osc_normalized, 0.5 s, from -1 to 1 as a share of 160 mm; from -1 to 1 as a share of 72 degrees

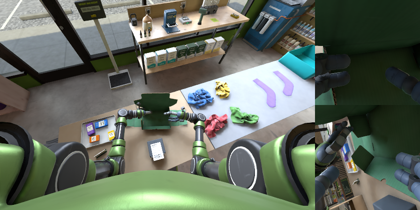R 445 -85 940, 18 86 -49, -10 -48 -87, 72, tips 0 -46 145, 12 44 147, -12 43 147. L 526 90 889, 56 -44 -70, -28 -90 34, 40, tips 0 29 130, 12 -28 130, -12 -27 131. Base. Head 0 60. Camera 97 0 1735, 50 0 -87, 0 -100 0

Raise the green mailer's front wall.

[0.190, 0.005, -0.083, 0.000, 0.000, -0.007, -0.19, 0.000, 0.000, 0.000, 0.000, 0.000, 0.000, 0.000, 0.015, 0.001, 0.000, 0.000, 0.000, 0.000, 0.000, 0.000, 0.32, 0.000, 0.000, 0.000, 0.000, 0.000, 0.000, 0.000, 0.000, 0.000, 0.000, 0.000, 0.000, 0.000, 0.000]
